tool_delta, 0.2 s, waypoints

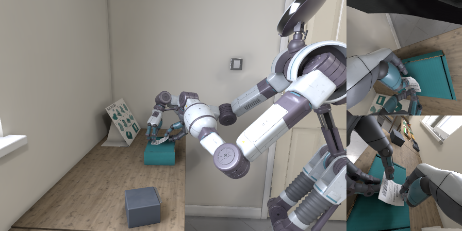R -112 458 1304, -14 99 0, -36 -5 -93, 0, tips 19 47 150, 30 59 152, 6 62 153. L -19 435 1289, -79 61 9, -58 -69 -43, 17, tips 22 -40 153, 30 -77 154, 6 -76 155. Base. Camera 1333, 0 24 97, 100 -1 0

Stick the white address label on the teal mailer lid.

R501499506500500500504t501492502i501506502m500502501 L503493488500500500499t500501500i500500500m500500499
